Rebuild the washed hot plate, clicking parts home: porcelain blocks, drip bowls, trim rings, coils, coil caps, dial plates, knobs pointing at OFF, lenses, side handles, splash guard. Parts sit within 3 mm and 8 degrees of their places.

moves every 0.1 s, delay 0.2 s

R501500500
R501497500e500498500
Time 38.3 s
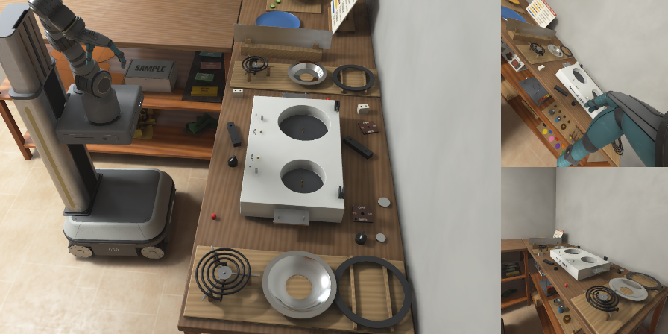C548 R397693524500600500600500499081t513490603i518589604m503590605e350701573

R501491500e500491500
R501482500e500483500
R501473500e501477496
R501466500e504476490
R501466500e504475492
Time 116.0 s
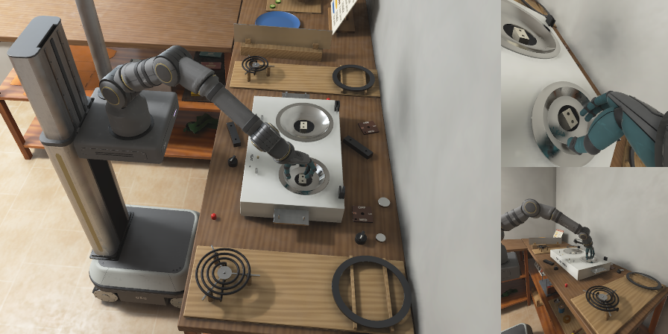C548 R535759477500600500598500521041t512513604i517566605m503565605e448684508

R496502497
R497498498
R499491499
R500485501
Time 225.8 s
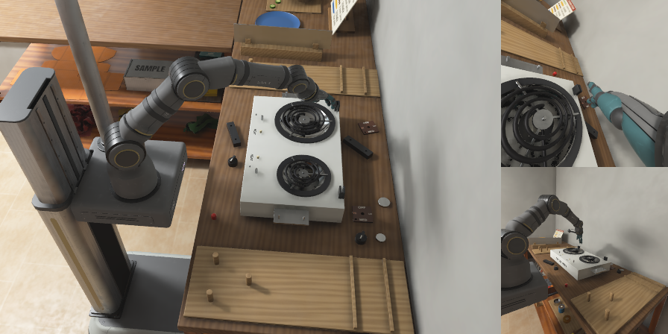C548 R555745526501600501586499551001t547588562i519599599m503602603e462677484

R528499446501519498500
R520500461501514498500
R511500476500509499500
hold
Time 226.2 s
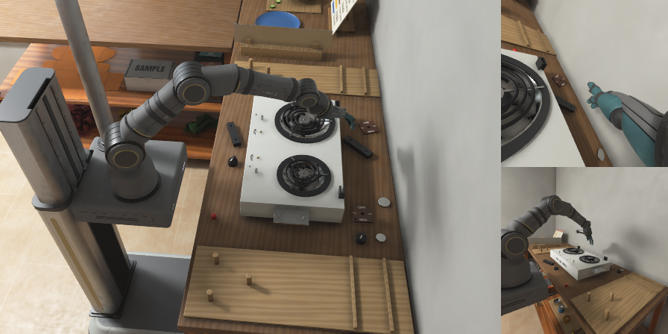C548 R564744508504600501595496531000t547588562i519599599m503601603e464679482

R502499495
hold
hold
hold
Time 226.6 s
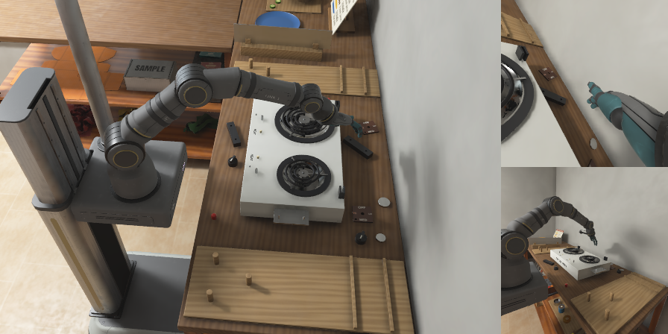C548 R567744503505600501597495523000t546588562i519599599m503601603e465680481

hold
hold
R500500500
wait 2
B500504500
B501514500
B501525499
B501527499
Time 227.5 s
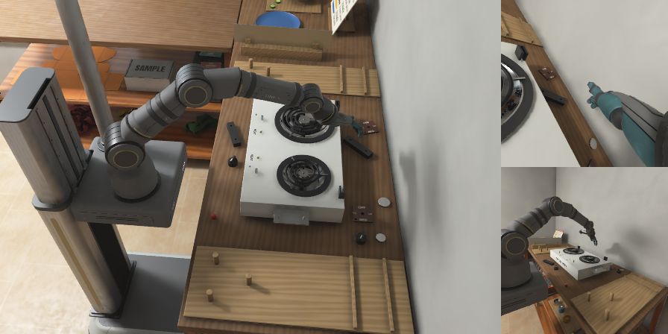C548 R567744503505600501597495523000t546588562i519599599m503601603e465680483

B501518500
hold
hold
hold
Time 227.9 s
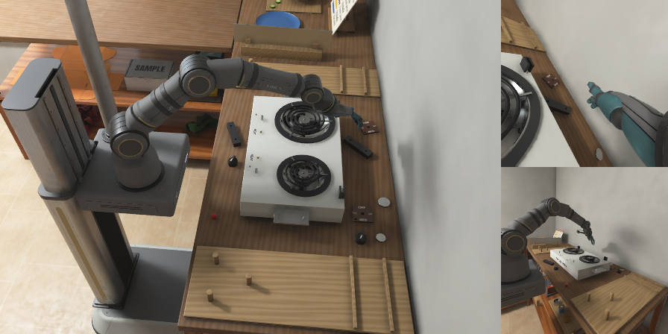C548 R569745514505600500597495523000t546588562i519599599m503601603e466680491

hold
hold
hold
R503505492500502500500
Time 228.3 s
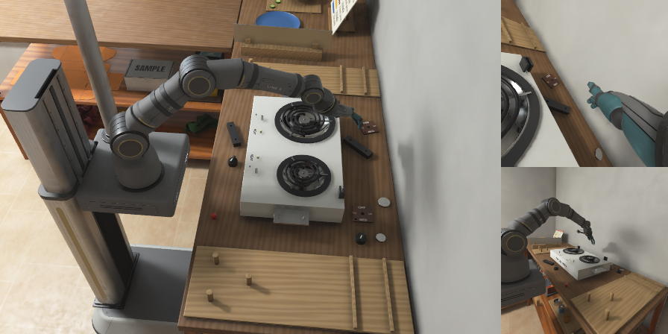C548 R569745512505600501597495523000t546588562i519599599m503601603e466680491

R507512485500505499500
R514522473500510499500
R520530464501513498500
R524538454501516498500
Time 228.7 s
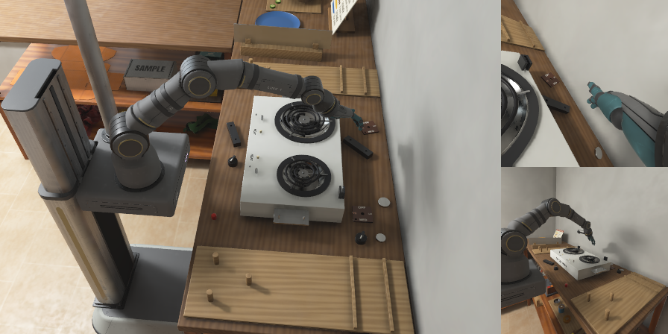C548 R570747510505600501598495520000t546588562i519599599m503601603e468681491

R527543448500518498500
R529546445500520498500
R529547445500520497500
R527544449500519497500
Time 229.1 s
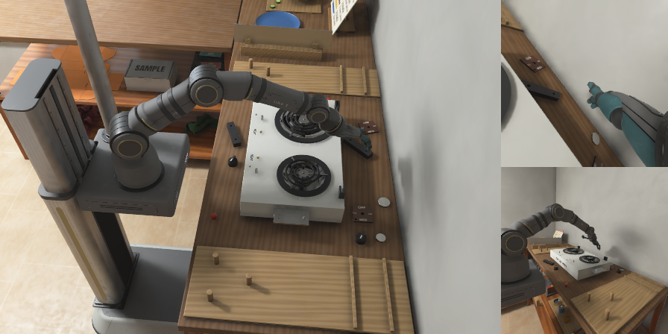C548 R577758496507600500600493503000t546588562i519599599m503601603e474691489

R524539454500517498500
R518530465500513498500
R513521475500509498500
R507512485
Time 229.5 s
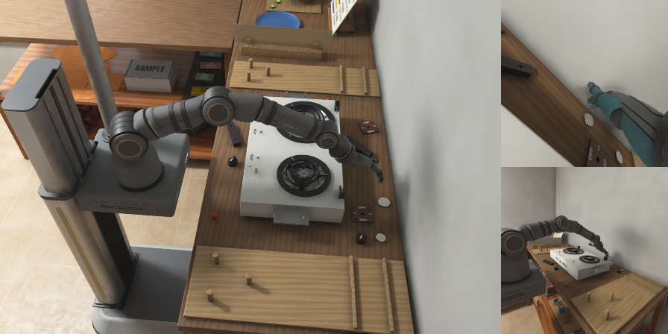C548 R585770482508600499599492485000t546588562i519599599m503601603e479703487

hold
R501502497499501500500
hold
hold
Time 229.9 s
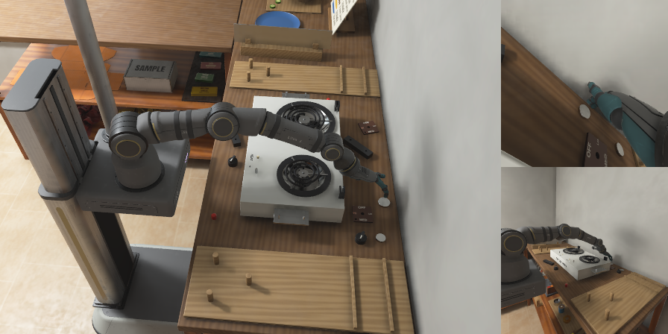C548 R588776476510600498597490478000t546588562i519599599m503601603e482713484

R500500500500500500500
hold
hold
R500507499
R500514499
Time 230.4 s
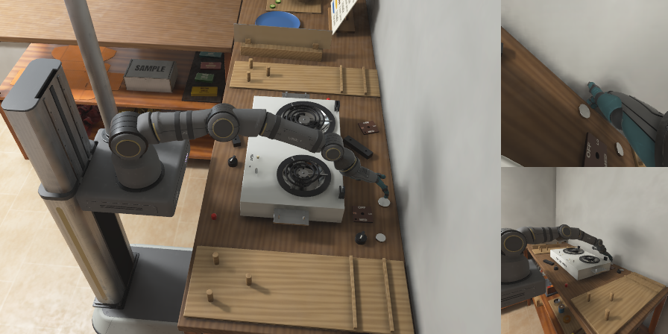C548 R588776476510600498597490477000t546588562i519599599m503601603e482713484

R499518499
R497516500501500501500
R493510501501500503500
R489503503502500505500
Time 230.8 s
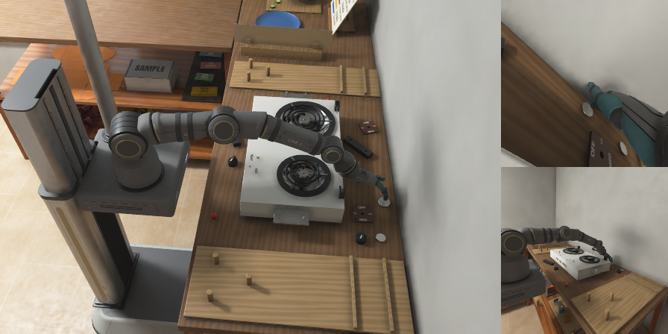C548 R588780476509600498597490477000t546588562i519599599m503601603e482716484

R485499504502500507500m500499501
R483498505502500508500m500496503
R482497505502500509500m500495503
R482497505502500509500m500493503
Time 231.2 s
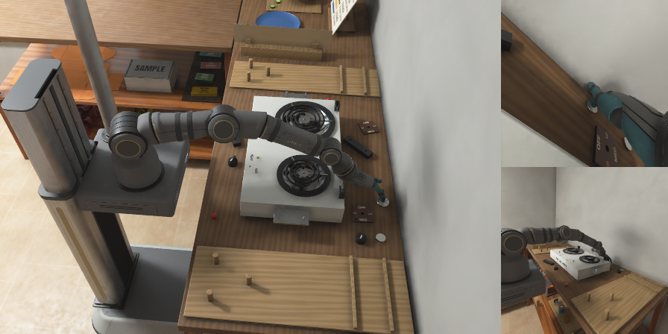C548 R585781477505600499597495477002t546588562i519599600m503605601e481712485

R482497505502500509500m501491503
R482497505502500509500
R481498505502500510500
R481498505502500510500m500491503
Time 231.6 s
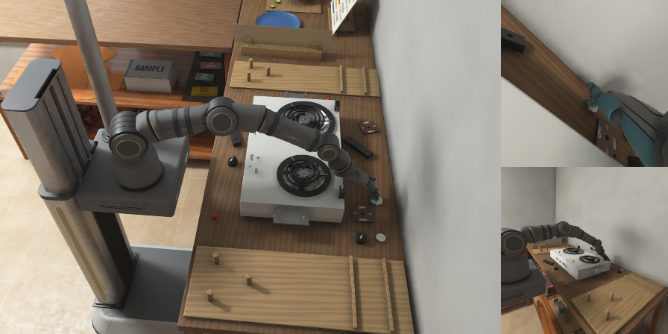C548 R580780478498600501597502477002t546588562i519599600m503605602e481708486

R481498505503500510500
R481498504503500510500
R483496504502500509500m499491503
R485493503502500508500
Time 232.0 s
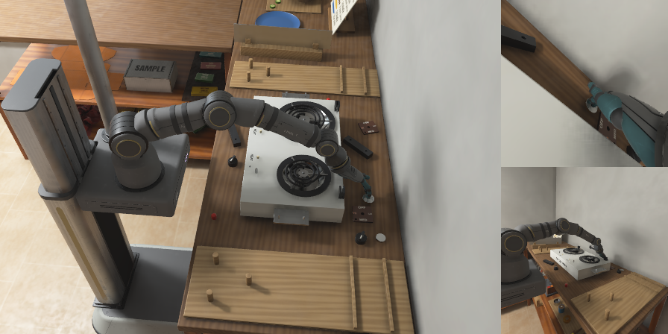C548 R574778480489599503597511477001t546588562i519599599m504603602e479703487

R490487502
R494479501501500504500
R498474500
R499474500
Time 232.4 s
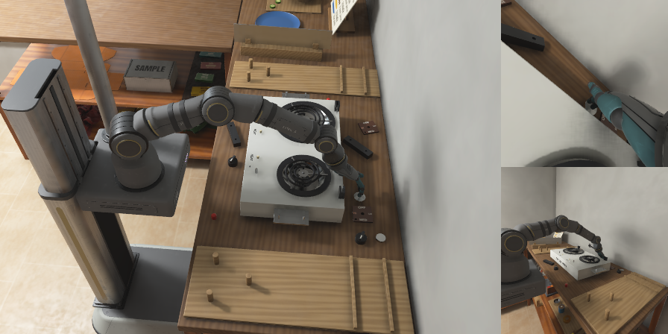C548 R570776481482598505596519478000t546588562i519599600m503596604e478699487

R499481499
hold
R500495499
hold
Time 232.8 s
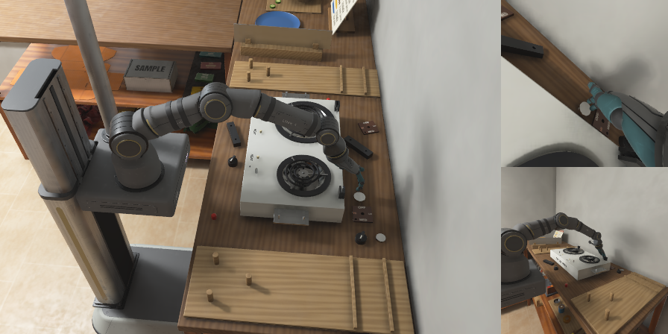C548 R570768481481598505595520478000t546588562i519599600m503595605e477697487

hold
hold
R501491497
R503484491501501499500
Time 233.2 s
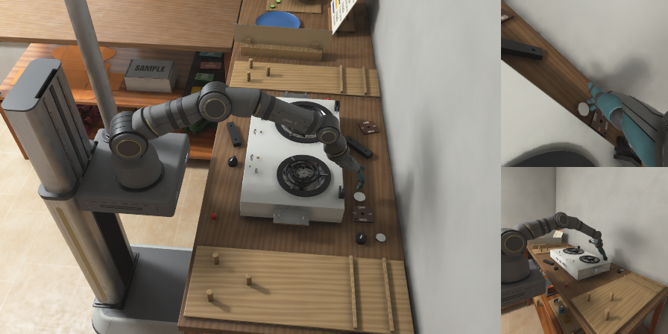C548 R570768481481598505595520478000t546588562i519599599m503595605e477697486

R509489474503507494500
R516501455505515489500
R522516439507520484500
R525524430507523482500
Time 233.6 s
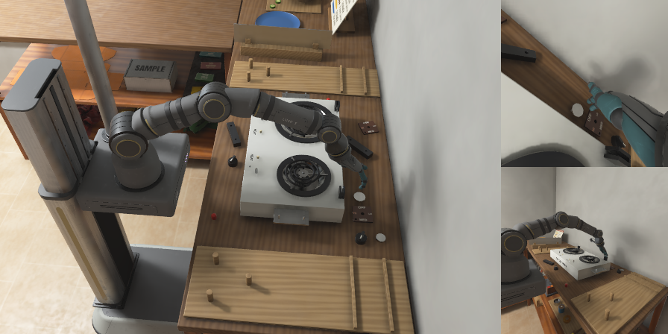C548 R572765475486599508595516473000t546588562i519599599m503595605e477696484

R525527430506522481500
R524526435505520482500
R519521448503515485500
R514516462502511489500
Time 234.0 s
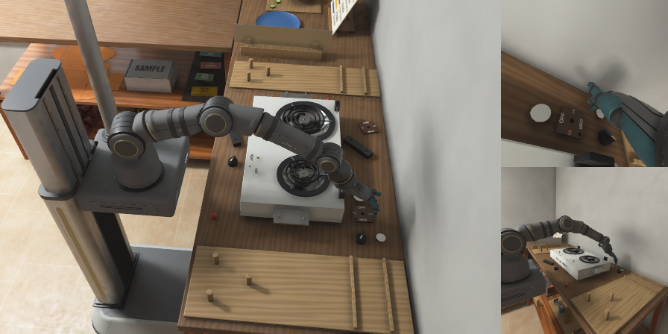C548 R580771457504599515589503454000t546588562i519599600m503595605e479701477

R508509477501507493500
hold
hold
hold
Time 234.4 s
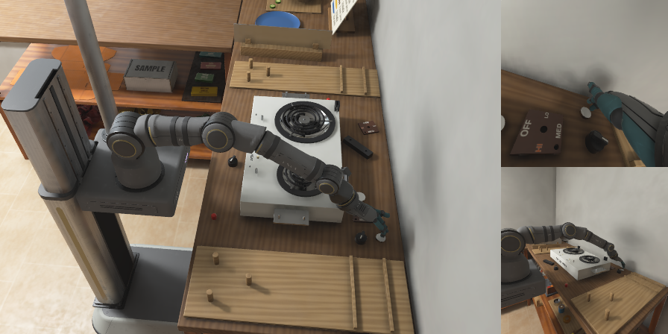C548 R584776445518597516582494443000t546588562i519599600m503595605e481710471

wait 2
Rm500503499
Rm501505499
Rm501506499
hold
Rm500502499
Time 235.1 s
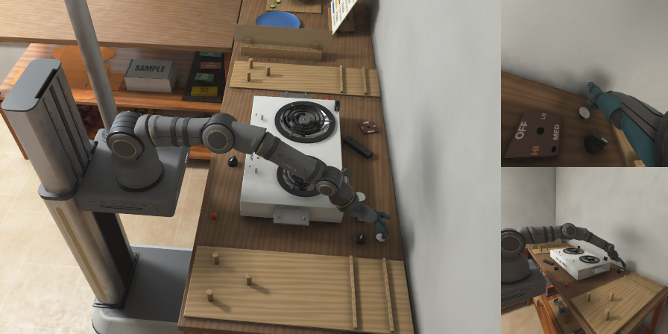C548 R585777445518597516582494443000t546588562i519599600m503598604e481710471

hold
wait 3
R504505497501500502500
R507510495502501504500
R506515495
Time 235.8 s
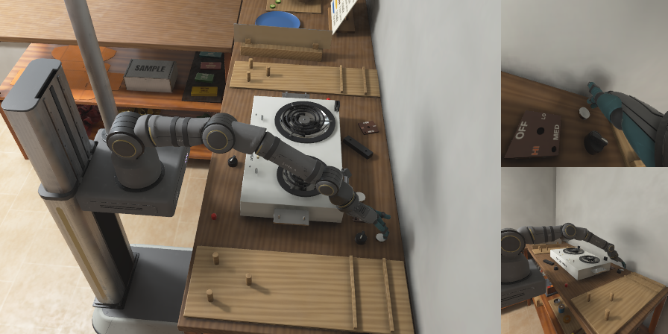C548 R585777445518597516582494443000t546588562i519599600m503601603e481711471

R503515497
R498510501502500502500
R492504505502500502500
R488501508503500503500
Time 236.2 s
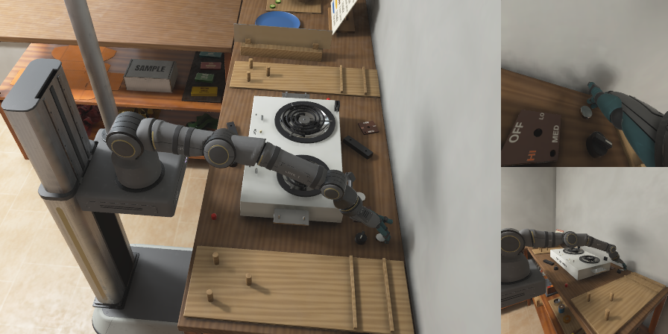C548 R586781444515597518582498442000t546588562i519599600m503601603e481723467

R486499510503500504500m499497502
R485499510503500505500m499494503
R485498511504500506500m499492503
R485498510504500506500m498491503
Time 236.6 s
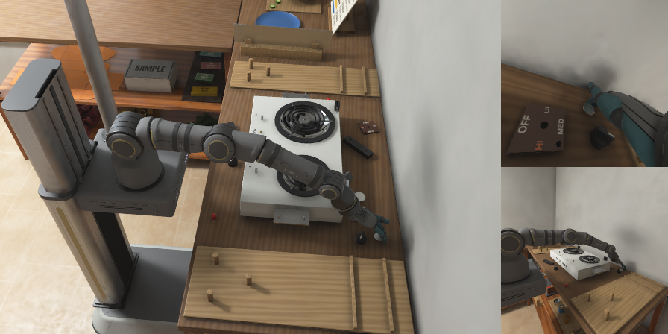C548 R583781446513597520582501442002t546588562i519599600m504605602e481714470

R484499510504500506500m498491503
R484500510m498491503
R484500510m498491503
R487497509
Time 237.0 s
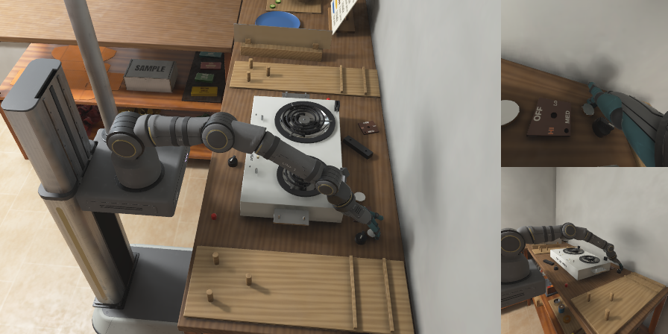C548 R579780449508597523581507442001t546588562i519599600m503603602e480707472

R491492506502500502500
R495483503
R499473501
R499464500
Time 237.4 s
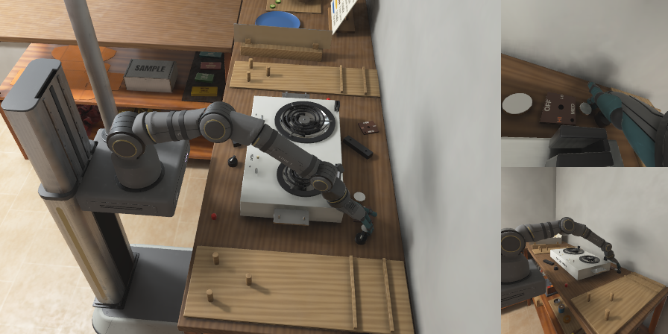C548 R575778452506597524581509442000t546588562i519599600m502596605e479701473

R499457500
R499454500
R499453500
R499459500
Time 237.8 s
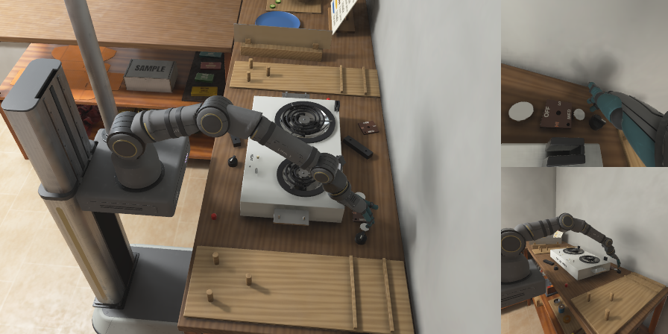C548 R575768452506597525581510442000t546588562i519599600m501594605e477696474

R499467500
R499479500
hold
hold
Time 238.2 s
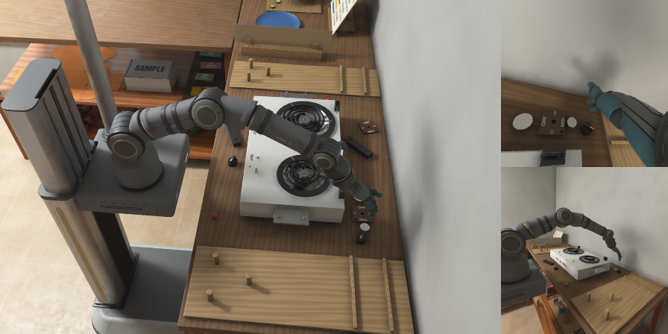C548 R575755452506597525581510443000t546588562i519599600m501594605e475691474

hold
hold
hold
Rt503498502i500499501m500499500
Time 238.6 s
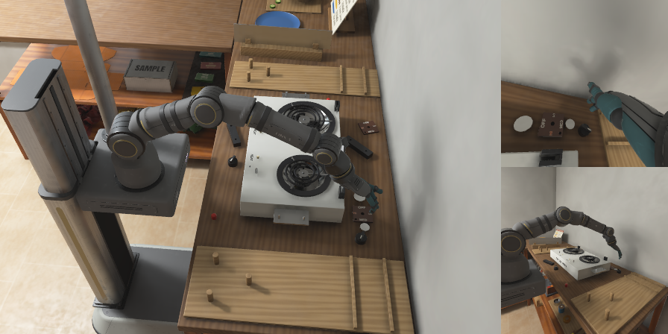C548 R574754452506597525581510443000t546588562i519599600m501594605e475691474

Rt516483511i498497502m501485500
Rt518459526i496493503m502457489
Rt500434538i495491504m503447468
Rt463421534i496493503m503460460
Rt454437520m502482470
Rt460460504
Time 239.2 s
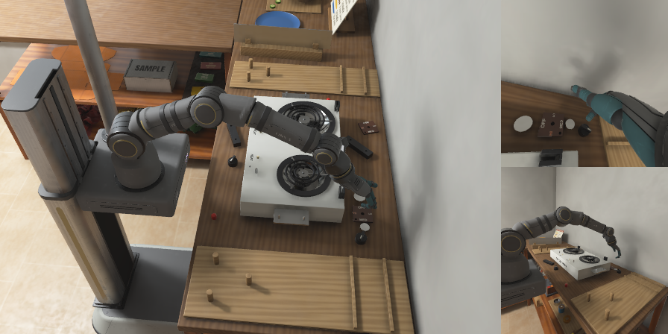C548 R574754452506597525581510443014t561543592i514592603m504546587e475691474

Rm500498494
Rt491492498m500500496
R500495501t496504499i500495501m500500497
R501486503t498510497i500490498
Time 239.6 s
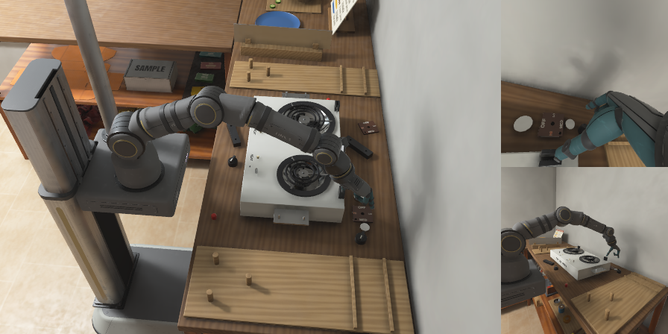C548 R574754452506597525581510443057t517493604i513589604m505536566e475691474

R505484510497494500500t499515491i500488493
R509490520491483501500t500514487i500490489
R514501531485471501500t500509491i500492490
R518511541481463501500t500503499i500497499m500500499
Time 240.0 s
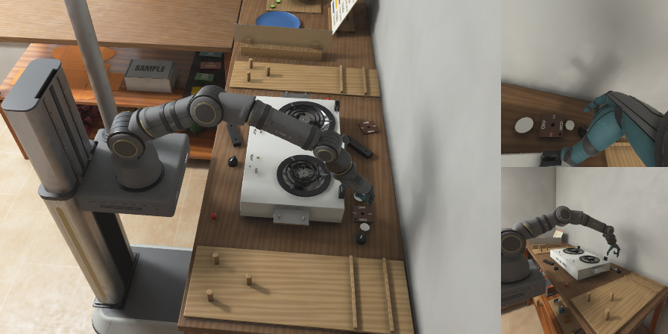C548 R575751453506597525582510443044t513501601i513577604m505537563e475690475

R519520545478458499500t499499499i499500498
R518527544477456496500t500500499i500500499
R515535538481463495500t500505498i501495498m500500499
R512544530487475496500t500499499i500499498m500500501
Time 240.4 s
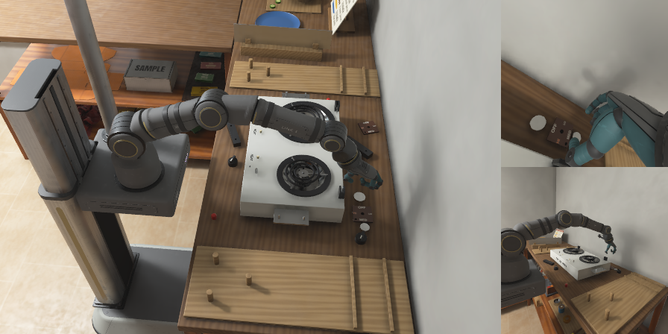C548 R580754465499600504598502479033t513509594i513571596m505537562e478698478

R509546521t500500499i500500499m500500501
R505542512t500503499i500497499m500500499
R503529506t500500499i500501500m500501500
R501517502t500503500i500496499m500500499
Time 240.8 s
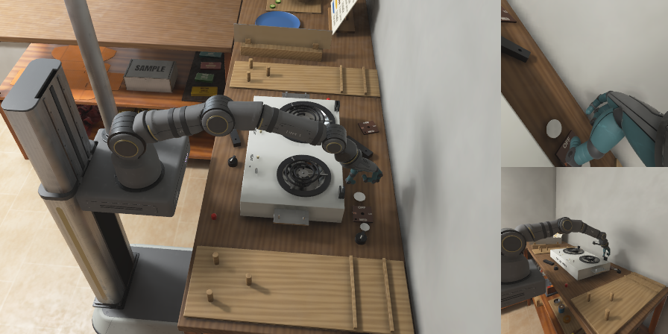C548 R584767474503599490600498506031t513510592i513570593m505536562e481706479

R500507500t500507498i501492496m500500497
Rt500498499i500501498m500500501
hold
hold
